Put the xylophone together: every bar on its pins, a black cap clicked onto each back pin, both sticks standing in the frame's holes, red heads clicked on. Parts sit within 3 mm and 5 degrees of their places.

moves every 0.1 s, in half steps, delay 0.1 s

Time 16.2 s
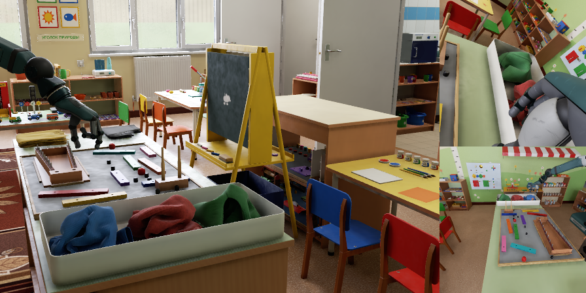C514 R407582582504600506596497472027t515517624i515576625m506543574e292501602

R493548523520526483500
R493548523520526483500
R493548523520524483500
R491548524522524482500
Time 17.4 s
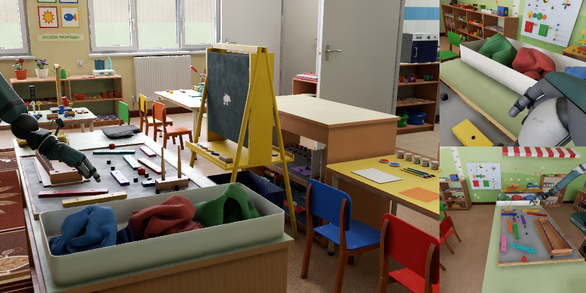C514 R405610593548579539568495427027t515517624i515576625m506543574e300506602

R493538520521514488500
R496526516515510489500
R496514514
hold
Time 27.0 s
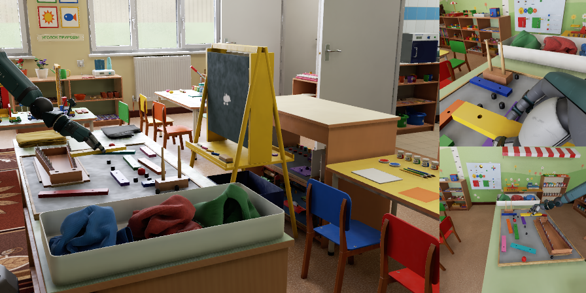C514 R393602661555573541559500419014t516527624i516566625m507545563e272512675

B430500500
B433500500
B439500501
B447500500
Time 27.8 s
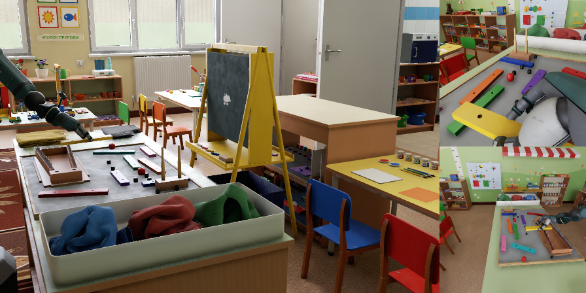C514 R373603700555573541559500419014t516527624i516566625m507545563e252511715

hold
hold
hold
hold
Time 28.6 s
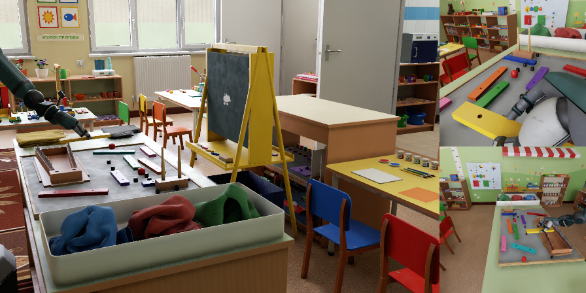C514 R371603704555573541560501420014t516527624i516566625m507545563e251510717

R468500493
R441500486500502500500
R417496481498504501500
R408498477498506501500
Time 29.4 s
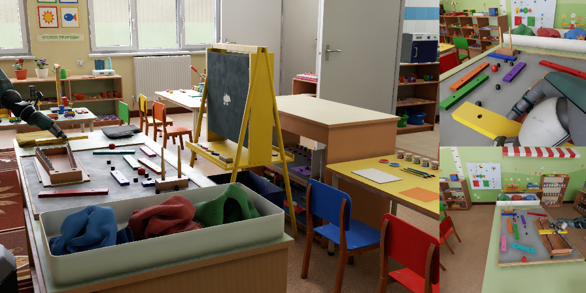C514 R347603698557574537555499417014t516527624i516566625m507545563e236501717

R487520494
hold
hold
hold
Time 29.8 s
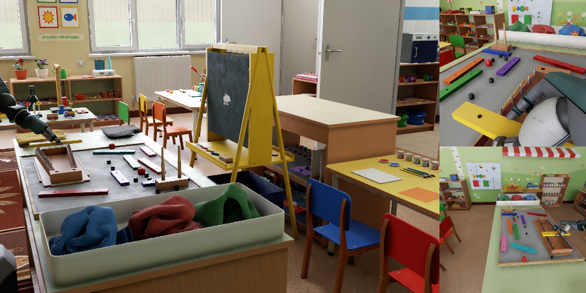C514 R344606698557574537554500416014t516527624i516566625m507545563e237502717

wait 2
R494500494
R493500492500500500500
R492500491
hold
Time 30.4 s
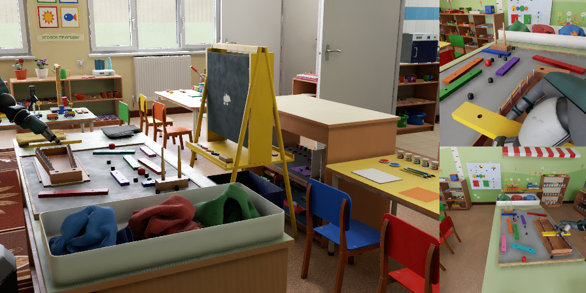C514 R344606697556574536554500416014t516527624i515566625m507545563e237502717

hold
hold
R495502496497498499500
R495506496495496499500
R495514496
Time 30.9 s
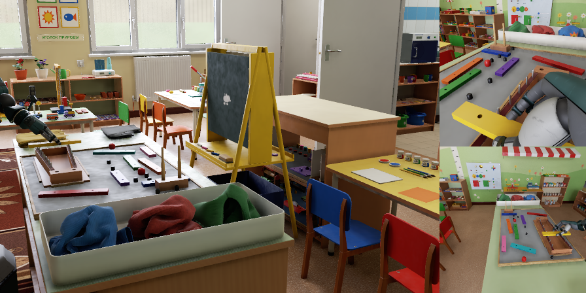C514 R344607697556575536555498417014t516527624i516566625m507545563e237502717

R495520496
R495524496
R495522496
R496522498
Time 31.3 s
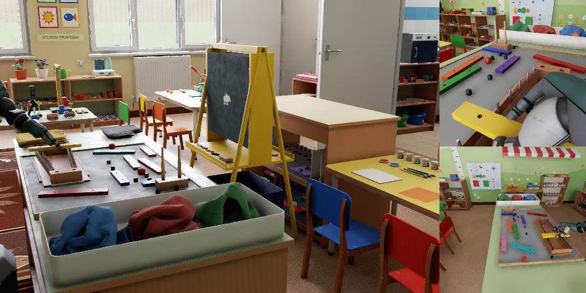C514 R344611697556575535555498417014t516527624i516566625m507545563e240504716

R496520498
R495512496
hold
R495500496
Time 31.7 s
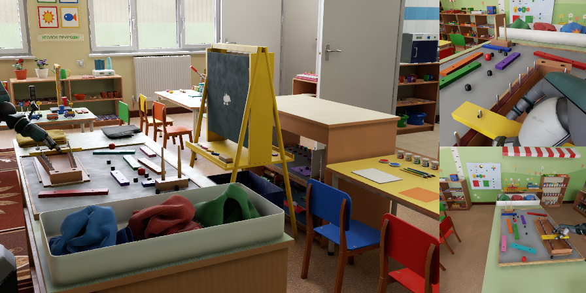C514 R344614697556575535555498417014t516527624i515566625m507545563e242505715

hold
Rt502514496i502487496
Rt501505499i501495499
R495502496t500499500i500501500
Rt500497500i500503500
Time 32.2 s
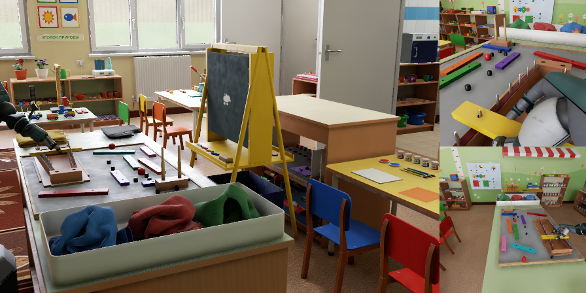C514 R344614697556575535555498417016t516526624i516568625m507545563e242505715

R495498496t500496500i500504500
R495476496
R496454498i500502500m500499503
R496448498i500501500m500499506
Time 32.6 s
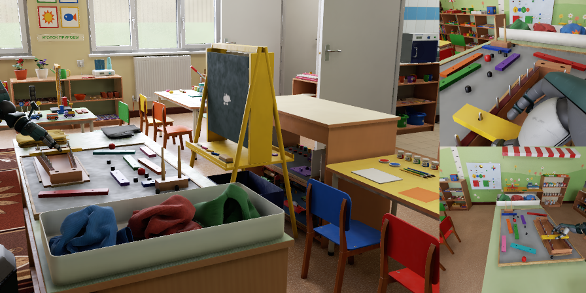C514 R344610697556575535555498417021t516522624i516571625m507544563e239503716

R495460496m500500507
R495478496t499499500m500500506
Ri499501500m500500505
Rm500500504
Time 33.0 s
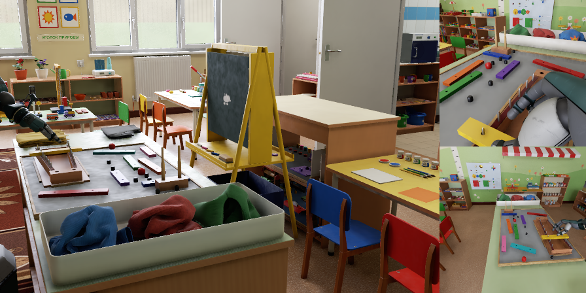C514 R344604697556575535555498417021t515521624i515572625m507544571e235501717

hold
R498500492t500497500i500503500
R508502470502504499500
R521506441502510499500
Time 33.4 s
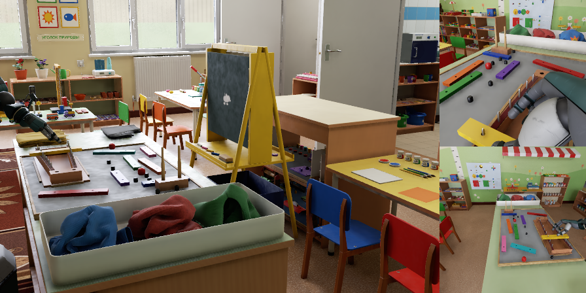C514 R345604695557575535554498416025t515519624i515575625m507544574e236502717

R530510417502514499500
R534510404502514499500
R535510398501514497500
R535510394501514497500
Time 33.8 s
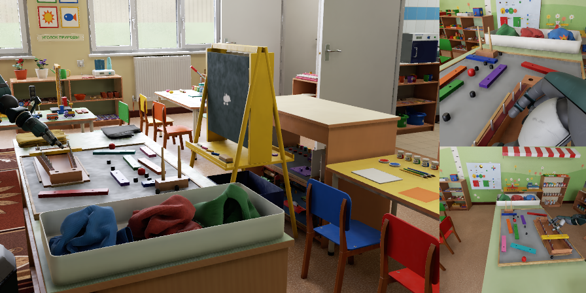C514 R353606679560574530546499411026t515518624i515576625m507544574e243507710

R536512391501514497500
R536510391501514497500
R535510394502514496500
R532508393502512496500
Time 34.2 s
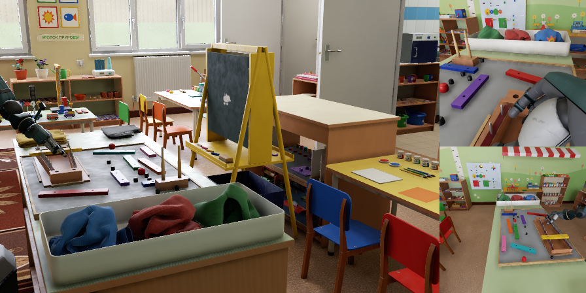C514 R363608659564573525537499407026t515518624i515576625m507544574e251515702

R532508393501512497500
R532510393501510497500
R533510390501510497500
R531510391501510497500
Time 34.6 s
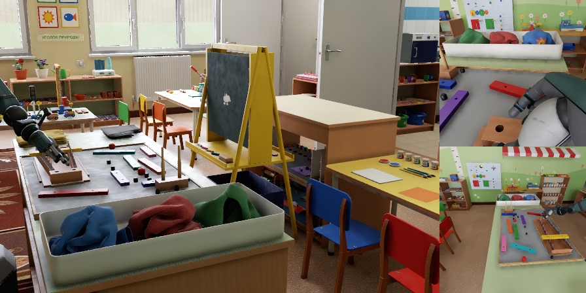C514 R372610639566572520529500404026t515518624i515576625m507544574e258525693

R531508391502510496500
R532510393502510496500
R531510394500508496500
R526514402500508496500
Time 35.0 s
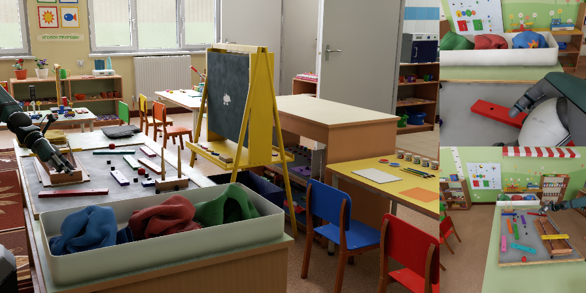C514 R381613619568571516522500402026t515518624i515576625m507544574e264542684

R511520428
R499526459501502497500
R491518480
hold
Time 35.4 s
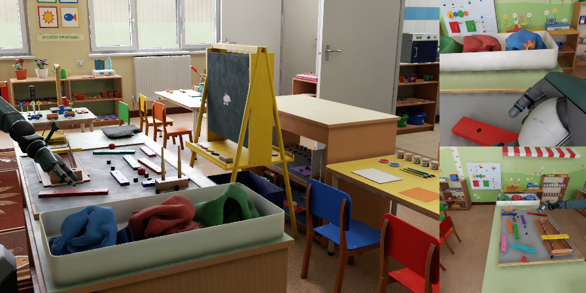C514 R385617610569571514519501402026t515518624i515576625m507544574e267556680

hold
hold
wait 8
R479516496
R475534496
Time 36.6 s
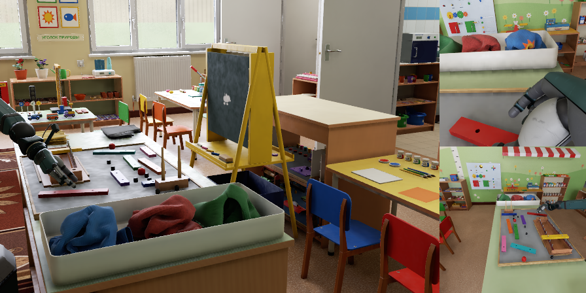C514 R385617609570570514519500402026t515518624i515576625m507544574e267556679

R476540495
R481532495
R485518495
R485506495
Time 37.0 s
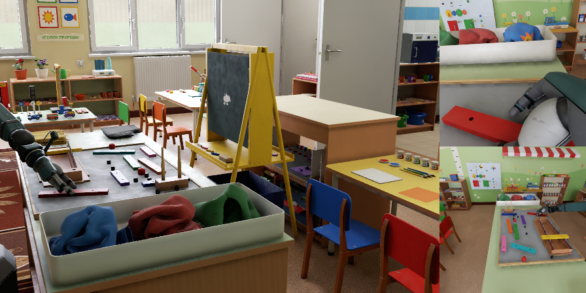C514 R384625609570571514519500402026t515518624i515576625m507544574e267559679

hold
hold
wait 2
R481498495
R478498494500500500500
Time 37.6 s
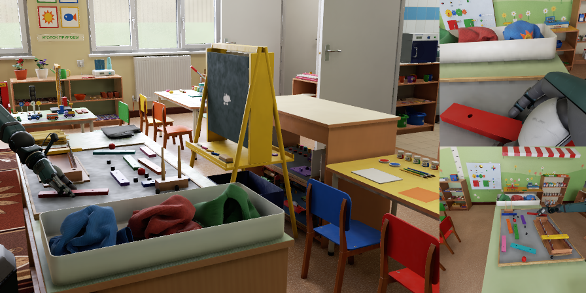C514 R384625609570570514519500402026t515518624i515576625m507544574e267558679

R477498493
hold
hold
hold
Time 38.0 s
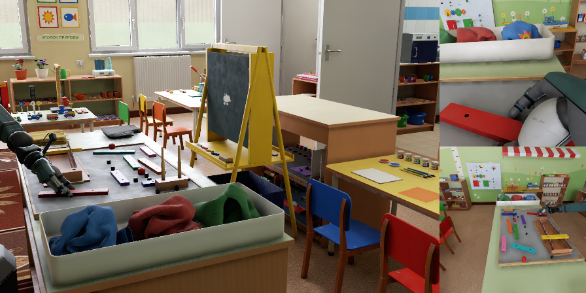C514 R383625609569571513519500402026t515518624i515576625m507544574e267557679

R489500497
R491500496
R491500496
hold
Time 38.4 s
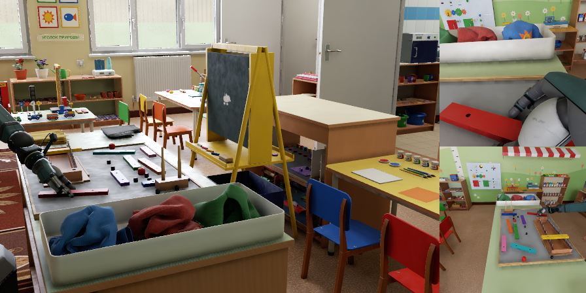C514 R383625609569571513519500402026t515518624i515575625m507544574e267558679

hold
Rt500499501
hold
R488498495
hold
R488500495t500499500
hold
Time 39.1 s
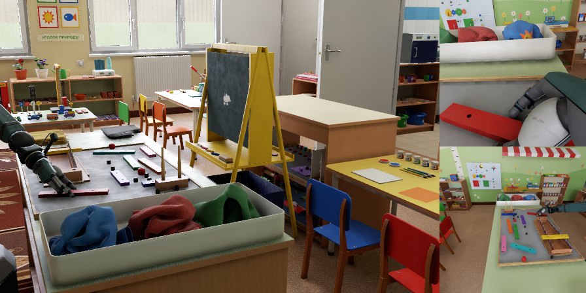C514 R384625609569571514519500402027t515518625i515576625m507544574e267558679

hold
Rt500506500i500495500
hold
Rt500507500i500495500
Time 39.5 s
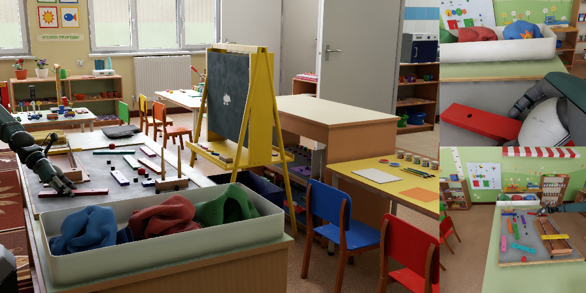C514 R384625609569571514519500402022t516521625i515572625m507544574e267559679

Rt499506499i500495500
Rt499506499i500495500
Rt499505500i500494500
Rt499500500i500498500
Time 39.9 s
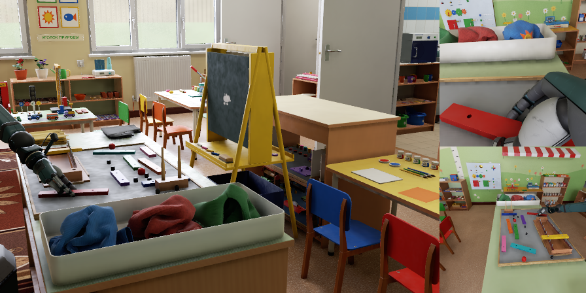C514 R384625609570571513519500402015t515526625i515568626m507544574e267559679

Rt500507498i501492498m500500499
Rt501514495i502485495m500500497
Rt501517495i502483495
R485498495t500510498i501491498m500500497
Rt500508498i501493498m500500497
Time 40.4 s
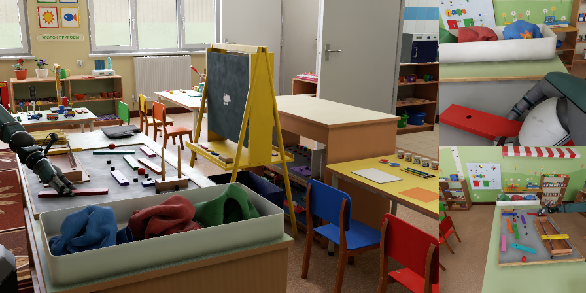C514 R384625609569571514519500402014t515526624i515566625m507544570e267559679

Rm500500497
Rm500500497
Rm500500497
R485496495
R485480495m500500497
R486460496
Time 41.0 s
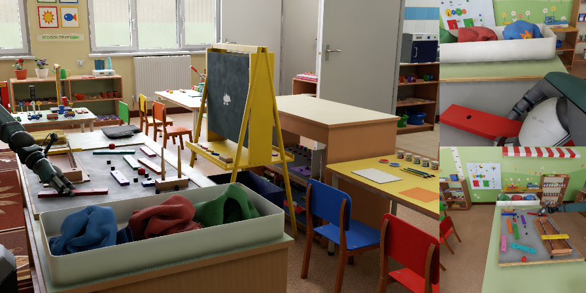C514 R384624609569571514519500402014t515526624i515567625m507544565e267558679

R486442496
R486438496m500501498
R485446495
R484462496
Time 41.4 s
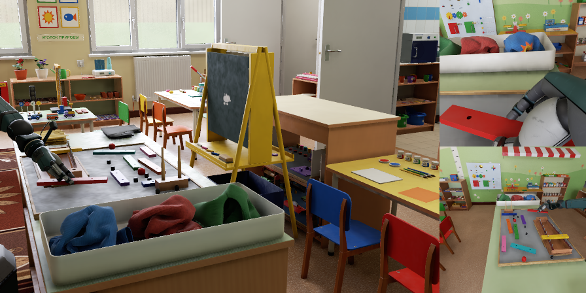C514 R384613609570571513519500402014t515526624i515567625m507545563e266552680

R485480495t501509498i501491498
Rt502511498i502489498
Rt502513497i502487497
Rt502515497i502485496
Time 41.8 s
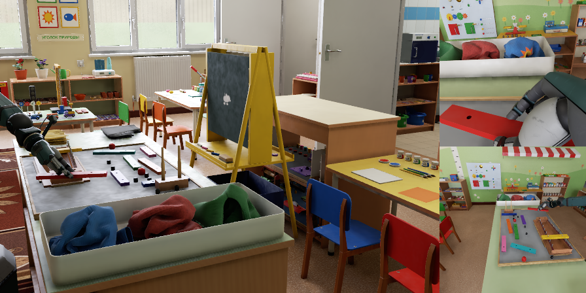C514 R384610609569571513519500402014t516527624i515567625m507545562e265551680

Rt501507499i501492498 B499500500
B491500500
B476500500
Rt500508498 B460500499
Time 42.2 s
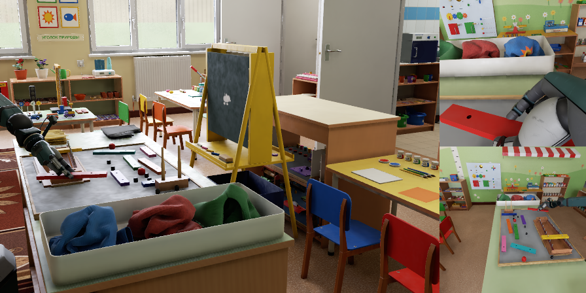C514 R382611612569571514519501402015t516526624i515567625m507545562e264551684

B448500499
B443500499
B444500499
B452500499
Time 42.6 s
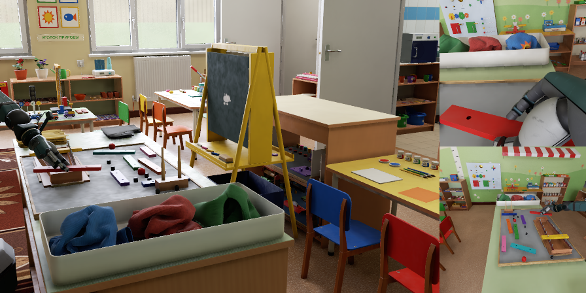C514 R372610632570571513519500402015t515526624i515567625m507545562e254551703

B466500499
B483500499
hold
hold
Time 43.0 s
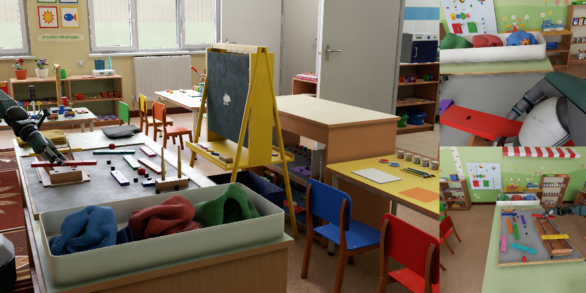C514 R368610640570571513518500402015t515526624i515567625m507545562e250551711

hold
hold
hold
hold
R480472505500498500500
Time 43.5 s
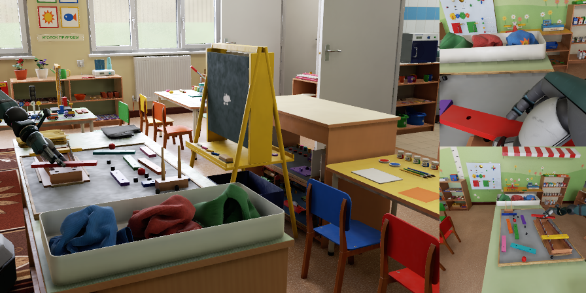C514 R368610639570571513518500402015t515526624i515567625m507545562e250551711

R472450519
R460452547499494498500t502509498i501491498
R449478571499492498500t502508498i501492498
R445494588500490500500t502510497i501490497
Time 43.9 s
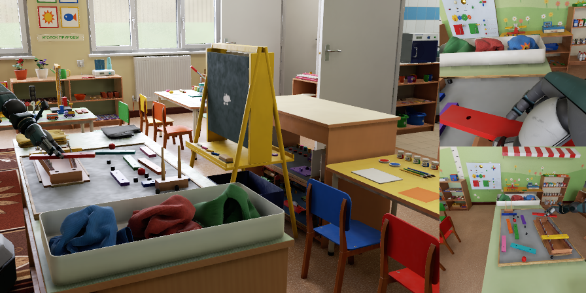C514 R364603647570570514520499402014t516526624i515567625m507545562e245535717

R443498593500490500500t501512497i501488497
R444500595500490500500t501514496i502487496
R444500595500488500500t501516496i502485496
R445500597500488500500t501518495i503483495
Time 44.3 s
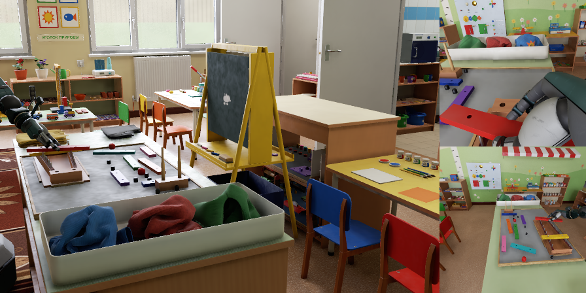C514 R354602667569570518526498404014t516527624i515566625m507545562e238520726

R446500594500488500500t501519495i503482495
R447500596501488502500i503482494
R447500596501488502500
R449500595500486500500
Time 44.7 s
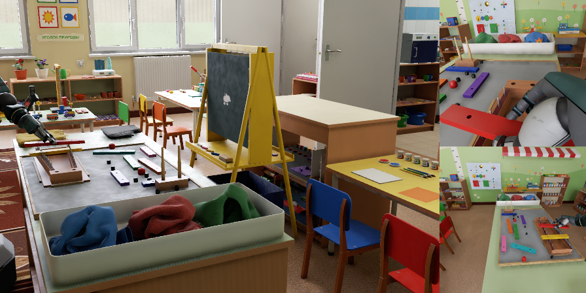C514 R344602687567571522533498406013t516527624i515566625m507545562e231510735

R450500597500486500500
R452502596500486500500
R453504590500486500500
R466516564500490500500
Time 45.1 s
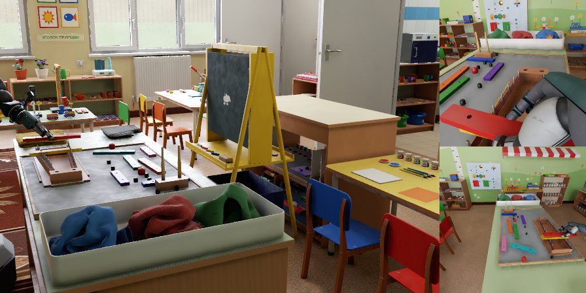C514 R335602707565571528542497409013t516527624i515566625m507545562e224504743

R479524535500494500500
R489522513t501515496i502485496
R495508503500498500500t501509498i502491498
Rt500507498i501493498
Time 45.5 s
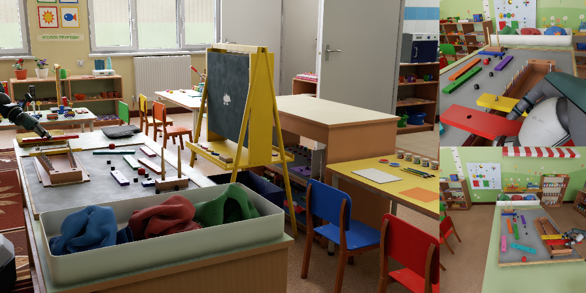C514 R331606714564571530545497411014t516527624i515566625m507545562e224504744

hold
R494500494i501492498
hold
R496500493
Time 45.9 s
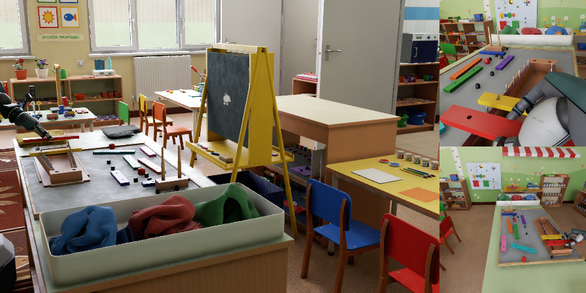C514 R332606714564571530545497411015t515526624i515567625m507545562e224504744

R500500493
R500500493
R499500494
hold
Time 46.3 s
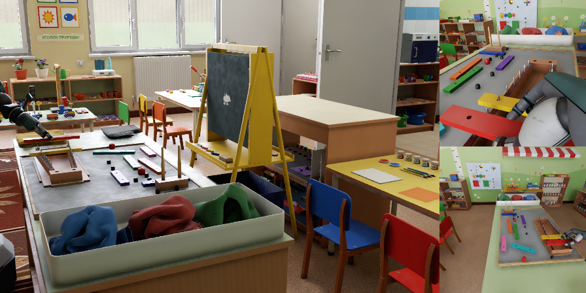C514 R333606714564571530545497411015t515526624i515567625m507545562e225504743

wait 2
R494504494501500502500
R496508493
R496514493
R494518494
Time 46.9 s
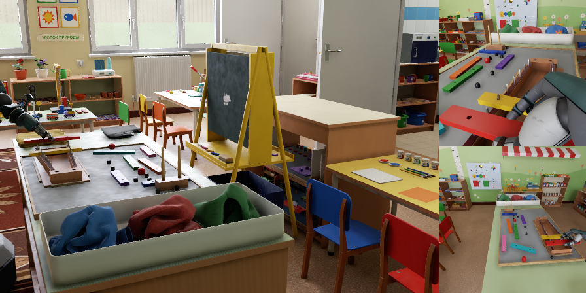C514 R333607714563571531545498411015t515526624i515567625m507545562e226505743

R494520494500498500500
R494520494
R494522494
R494520494
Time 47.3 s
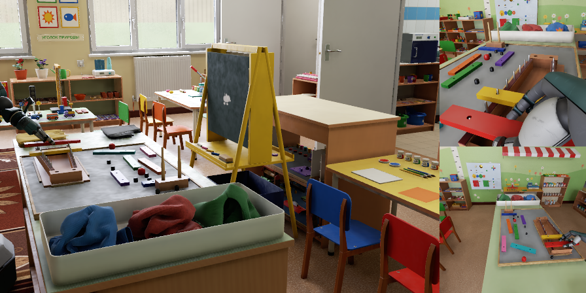C514 R333611714563572531546498411015t515526624i515567625m507545562e229507742

hold
hold
hold
R494502494t501506499i501494499
Rt500502500i500498500
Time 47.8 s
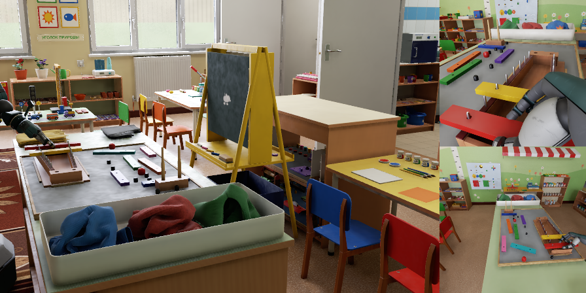C514 R333613714563572531546498411015t515526624i515567625m507545562e230508742

Rt500499500i500501500
R494496494t500497500i500503500
R493476495t500496500i500504500
R493456495
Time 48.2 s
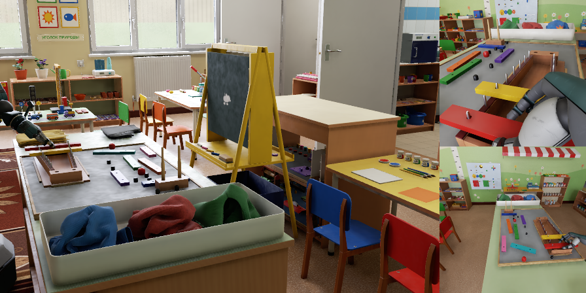C514 R333613714563572531546498411018t515524624i515569625m507545562e229507742

R493452495i500502500m500499504
R494462494m500498507
R497478495t500499500i500501500m500498508
Rm499500506
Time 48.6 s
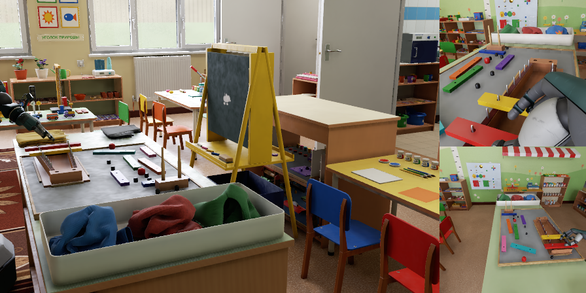C514 R333605714563572530546498411021t515522624i515572625m507543568e224504744

Rm499501505
R494500494500500500500m500500502
Rm500500502
B504500500
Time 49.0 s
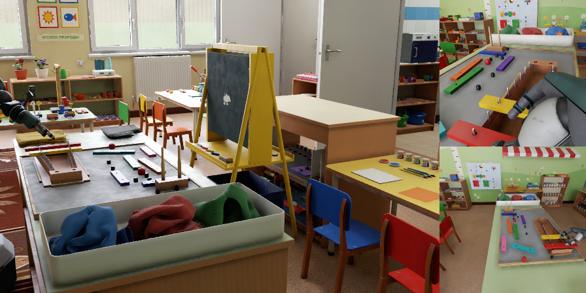C514 R333604714563572531546498411022t515521624i515573626m506543573e224504744

B512500500
B522500500
B531500500
B539500500
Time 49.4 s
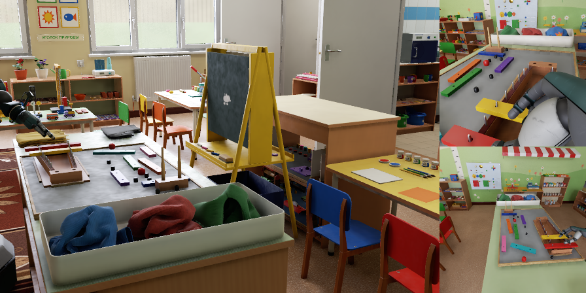C514 R335604709563572531546498411022t515521624i515573626m506543574e227504737

B547500500
B554500501
B560500501
B565500501
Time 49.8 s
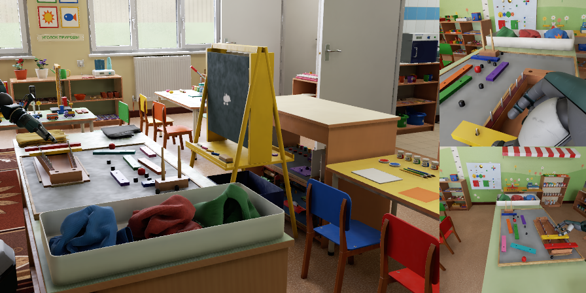C514 R344604691563572531546498411022t515521624i515573626m506543574e236504718

B569500500
B572500500
B574500500
B575500500
